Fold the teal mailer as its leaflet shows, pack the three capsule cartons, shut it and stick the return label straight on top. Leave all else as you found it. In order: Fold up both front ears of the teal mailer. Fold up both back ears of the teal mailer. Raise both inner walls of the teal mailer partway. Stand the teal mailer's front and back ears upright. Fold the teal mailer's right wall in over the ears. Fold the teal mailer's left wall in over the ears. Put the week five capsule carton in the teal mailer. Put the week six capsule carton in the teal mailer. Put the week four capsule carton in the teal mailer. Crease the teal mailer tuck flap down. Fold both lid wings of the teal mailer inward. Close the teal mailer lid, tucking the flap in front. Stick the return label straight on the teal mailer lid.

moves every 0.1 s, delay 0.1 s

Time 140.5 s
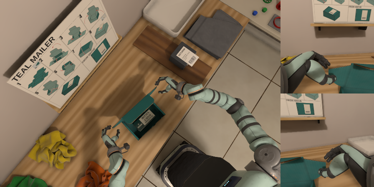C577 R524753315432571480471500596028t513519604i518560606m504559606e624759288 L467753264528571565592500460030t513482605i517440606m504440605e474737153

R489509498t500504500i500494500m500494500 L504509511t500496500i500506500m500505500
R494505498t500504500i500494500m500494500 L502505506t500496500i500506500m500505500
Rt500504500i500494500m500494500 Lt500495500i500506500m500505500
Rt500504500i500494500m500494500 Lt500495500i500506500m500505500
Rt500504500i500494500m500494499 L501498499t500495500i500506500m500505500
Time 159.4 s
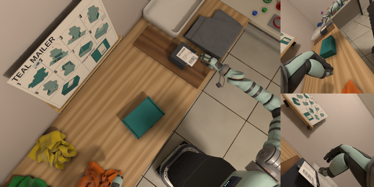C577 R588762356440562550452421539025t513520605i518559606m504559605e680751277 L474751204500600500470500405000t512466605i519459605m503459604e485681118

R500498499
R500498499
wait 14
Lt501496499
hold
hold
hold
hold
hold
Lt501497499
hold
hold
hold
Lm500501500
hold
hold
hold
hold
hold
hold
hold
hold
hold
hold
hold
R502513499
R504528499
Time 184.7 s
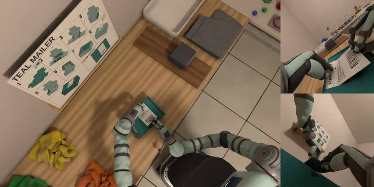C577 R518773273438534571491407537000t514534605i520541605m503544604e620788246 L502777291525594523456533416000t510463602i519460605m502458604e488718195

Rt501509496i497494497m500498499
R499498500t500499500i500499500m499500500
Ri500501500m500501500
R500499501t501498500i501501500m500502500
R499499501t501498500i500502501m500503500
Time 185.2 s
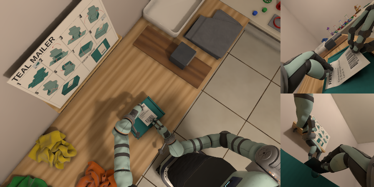C577 R518773273438534571491407537000t513532605i520541605m504545605e620788246 L502777291525594524456533416000t510463602i519460605m502458604e488718195

Rt501498500i501504501m500503500
R499499501t500493499i501515500m500508500 Lm500500501
Rt500492499i500513500
Rt500492499i499510499m500504500
Ri498504500m500500501 Lt501497499i500503499m500502501
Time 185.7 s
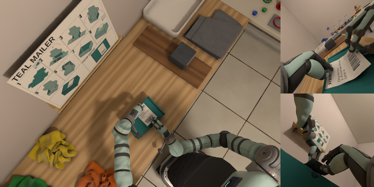C577 R517773274438534571491407537014t513525604i520551605m504553604e620788247 L502777291525594524456533416000t510463602i519460605m502458604e488718195

Ri498500500m500499501 Lt502491497i499507497m501504500
Lt503487495i498510496m501505499
Rt501500500 Lm501505499
Rt501501501 Lt503489496i498507497
Rt501502501
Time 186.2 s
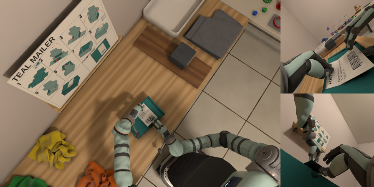C577 R517773274438534571491407537018t512522604i518553605m504552605e620788247 L502777291525594524456533416000t511459601i520463604m502458604e488718195

Rt501502501 Li497504498
Rt501503500 Lt503490497m501506499
Lt502493498i497503499m501504500
R499499500 Lt501501501i499498501m501502501
Rt500501500 Lt501503501i500497501m500501501
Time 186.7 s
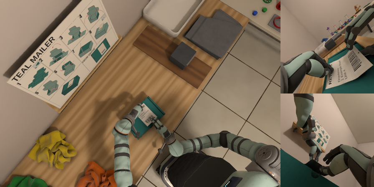C577 R517773274438534571491407537015t513524605i518553605m504552605e620788247 L502777291525594524456533416000t511459602i519463604m503458604e488718195

Lm500501501
Lt500503500
Lt500501499i501500500
Rt501500500
Lt500501500i501499500
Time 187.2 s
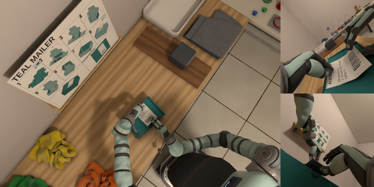C577 R517773274438534571491407537014t512525604i518553605m504552605e620788247 L502777291525594524456533416000t511460602i519461604m503458604e488718195

R501499499 Lt500502500m500500501
R502499497
R502499497 Lm499500501
R503499496 Li501498501m499500502
R504498495
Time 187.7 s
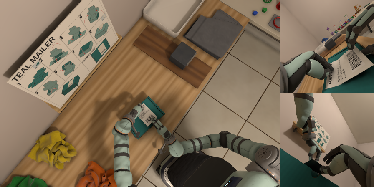C577 R518773273438534571491407537015t513525605i518553605m504552605e620788246 L502777291525594523456533416000t511461601i519461604m503458604e488718195

R504498494
R505497494
R505498495t500502500
R503499497t499501500
R502499498
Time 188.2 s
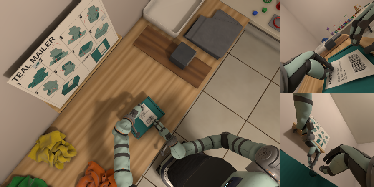C577 R520773270438534571491407537014t513525605i518553605m504552605e622789245 L502777290525594524456533416000t511461601i520460605m502458604e488718195

hold
hold
hold
R508502491499500498500 L502500500
R516506482498499495500 L505494502
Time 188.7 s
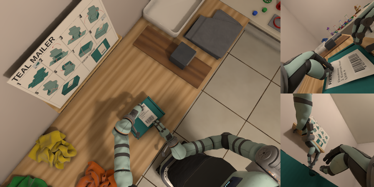C577 R521773269438534571491407537014t513526605i518553605m504552605e622789244 L502777291525594523456533416000t511461601i520460605m502458604e488718195

R513510486495498491500e514503495 L512493507i499500500
R506512494493497488500 L518496510
R503513497492497487500 L514501507
R502514498492497486500 L506505502t501501500
R500515498492497485500 L502506499m501501499
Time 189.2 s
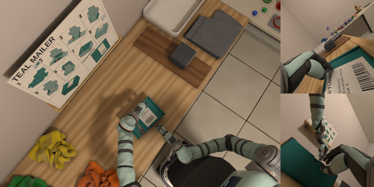C577 R525780264444555563471417547013t513526605i518553605m504552605e628791241 L507776294525594522456532416000t510462601i519460605m502457606e490716198

R499514499493497486500 L501506498
R497510503495497490500 L501506499
R494505506496498494500 L501506499
R496501505
hold
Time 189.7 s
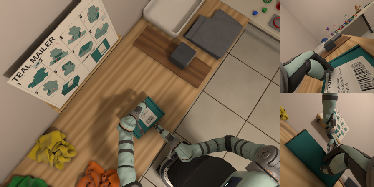C577 R524787265453570553454429553013t513526605i518553605m504552605e627791241 L507777294525594523456532416000t511462601i519460605m502457604e491718198

hold
Rm499501500
L501504498
L499500497
Rm500502500 L497495494
R500499500 L492495489
L488497485
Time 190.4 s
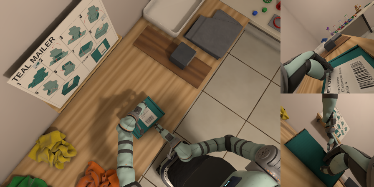C577 R524787265453571553454429553013t513526605i518553605m503552605e627791241 L506776293525594523456532416000t511462601i519460605m502457605e490717197

L492502487m500502500
Rm500501501 L499506491
Rm500500501 L508505489m501502499
Rm500499500 L515505483
L519505480
